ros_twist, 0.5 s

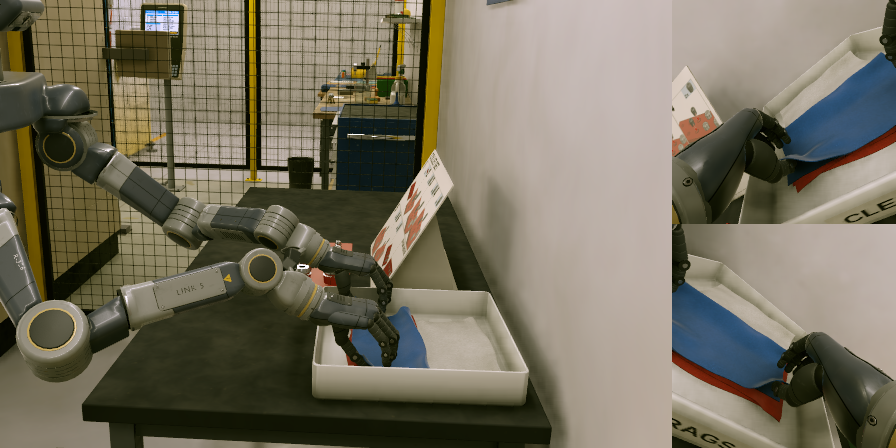R 723 -188 41, 39 1 -92, 92 3 39, 22, tips 15 28 124, 21 65 125, 4 65 125, -13 66 122, -28 68 110. L 724 22 41, 39 -1 -92, -92 2 -39, 23, tips 15 -28 124, 21 -66 126, 4 -66 125, -13 -66 122, -27 -68 109. Base. Camera 681 -1220 554, -2 96 -27, 100 3 2

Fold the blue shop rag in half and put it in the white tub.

right_twist: {linear: {x: -0.034, y: -0.001, z: 0.008}, angular: {x: 0.00, y: 0.00, z: 0.00}}
right_gripper: {position: 0.022}
right_thumb: {thumb_x: 0.000, thumb_y: 0.000, thumb_z: 0.000}
right_index: {index_x: 0.000, index_y: 0.000, index_z: 0.000}
right_middle: {middle_x: 0.000, middle_y: 0.000, middle_z: 0.000}
right_ring: {ring_x: 0.000, ring_y: 0.000, ring_z: 0.000}
right_little: {little_x: 0.000, little_y: 0.000, little_z: 0.000}
left_twist: {linear: {x: -0.039, y: 0.001, z: 0.007}, angular: {x: 0.00, y: 0.00, z: 0.00}}
left_gripper: {position: 0.023}
left_thumb: {thumb_x: 0.000, thumb_y: 0.000, thumb_z: 0.000}
left_index: {index_x: 0.000, index_y: 0.000, index_z: 0.000}
left_middle: {middle_x: 0.000, middle_y: 0.000, middle_z: 0.000}
left_ring: {ring_x: 0.000, ring_y: 0.000, ring_z: 0.000}
left_little: {little_x: 0.000, little_y: 0.000, little_z: 0.000}
cmd_vel: {linear: {x: 0.000, y: 0.000}, angular: {z: 0.000}}
